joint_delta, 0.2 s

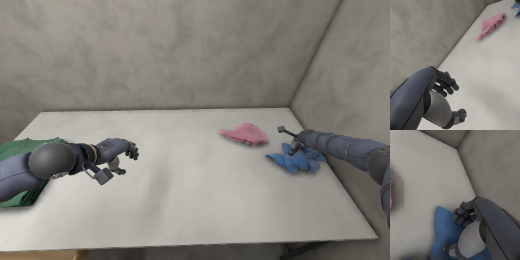R joints 73 40 -120 43 64 -29 76, 666 -494 817, 2 -1 -100, 80 -60 2, 48, tips 15 12 125, 21 75 125, 4 75 126, -12 75 121, -28 78 109. L joints 41 74 -52 137 46 -56 42, 438 216 1033, 12 -6 -99, -90 42 -14, 39, tips 15 -20 124, 21 -74 125, 4 -74 125, -13 -75 122, -28 -78 109. Torso joints 780. Base. Head 0 45. Camera 130 1 1494, 71 0 -71, 0 -100 0

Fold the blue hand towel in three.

R492494500488501506498491t500504500i500495500m500494500r500495500l500496500 L502496500498501496499501t500500500i500500500m500500500r500499500l500500500 B500500500
